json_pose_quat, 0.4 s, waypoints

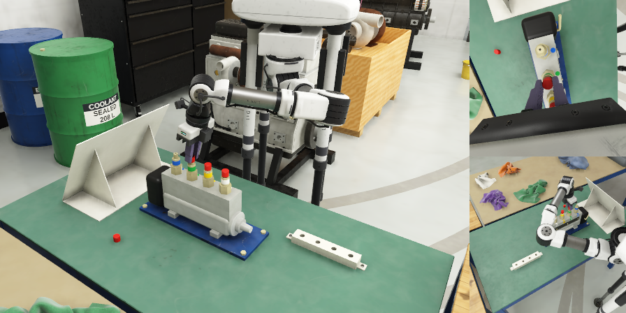R 662 -181 234, -6 -20 -98, -96 28 0, 20. Base. Camera 1612 250 809, -83 -26 -48, -30 95 1
{"arm": {"position": [0.662, -0.181, 0.234], "rotation": [0.087, 0.598, -0.795, 0.063], "gripper": 0.020}, "base": [0.000, 0.000, 0.000]}

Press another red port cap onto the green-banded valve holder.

{"arm": {"position": [0.662, -0.181, 0.223], "rotation": [0.085, 0.598, -0.795, 0.059], "gripper": 0.000}}
